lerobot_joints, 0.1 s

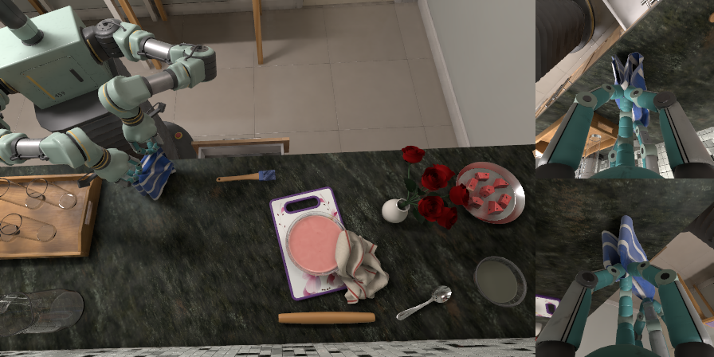R joints 109 -8 -91 52 -103 113 42, 530 127 1059, -5 15 -99, -95 29 9, 4, tips 0 -8 147, 10 6 147, -8 7 148. L joints 97 43 -68 108 -129 135 75, 466 201 1060, 9 -10 -99, 54 84 -4, 0, tips 0 7 146, 8 -4 146, -7 -2 147. Torso joints 305. Base. Camera 1020 394 1899, -34 11 -93, 41 91 -4
{"right_j1.pos": 109.1, "right_j2.pos": -8.2, "right_j3.pos": -91.3, "right_j4.pos": 51.8, "right_j5.pos": -103.2, "right_j6.pos": 112.6, "right_j7.pos": 42.0, "right_grip.pos": 3, "right_thumb_x.pos": 0.0, "right_thumb_y.pos": -7.6, "right_thumb_z.pos": 147.3, "right_index_x.pos": 10.1, "right_index_y.pos": 6.1, "right_index_z.pos": 146.7, "right_middle_x.pos": -7.9, "right_middle_y.pos": 6.5, "right_middle_z.pos": 148.2, "left_j1.pos": 97.4, "left_j2.pos": 43.3, "left_j3.pos": -67.9, "left_j4.pos": 108.0, "left_j5.pos": -129.0, "left_j6.pos": 135.4, "left_j7.pos": 74.7, "left_grip.pos": 0, "left_thumb_x.pos": 0.0, "left_thumb_y.pos": 7.1, "left_thumb_z.pos": 145.6, "left_index_x.pos": 7.5, "left_index_y.pos": -4.3, "left_index_z.pos": 146.2, "left_middle_x.pos": -7.0, "left_middle_y.pos": -1.6, "left_middle_z.pos": 146.8, "t1.pos": 305.1, "forward.pos": 0.0, "left.pos": 0.0, "turn_left.pos": 0.0}

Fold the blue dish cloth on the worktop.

{"right_j1.pos": 111.6, "right_j2.pos": -5.5, "right_j3.pos": -88.7, "right_j4.pos": 58.9, "right_j5.pos": -103.2, "right_j6.pos": 114.0, "right_j7.pos": 59.8, "right_grip.pos": 0, "right_thumb_x.pos": 0.0, "right_thumb_y.pos": 6.5, "right_thumb_z.pos": 140.0, "right_index_x.pos": -5.3, "right_index_y.pos": -3.1, "right_index_z.pos": 137.3, "right_middle_x.pos": 9.0, "right_middle_y.pos": -5.8, "right_middle_z.pos": 136.1, "left_j1.pos": 102.4, "left_j2.pos": 44.3, "left_j3.pos": -70.3, "left_j4.pos": 105.2, "left_j5.pos": -124.2, "left_j6.pos": 135.7, "left_j7.pos": 59.4, "left_grip.pos": 22, "left_thumb_x.pos": 0.0, "left_thumb_y.pos": -15.9, "left_thumb_z.pos": 129.7, "left_index_x.pos": -22.7, "left_index_y.pos": 13.4, "left_index_z.pos": 119.8, "left_middle_x.pos": 24.8, "left_middle_y.pos": 13.9, "left_middle_z.pos": 119.1, "t1.pos": 305.1, "forward.pos": 0.1, "left.pos": -0.1, "turn_left.pos": 0.0}
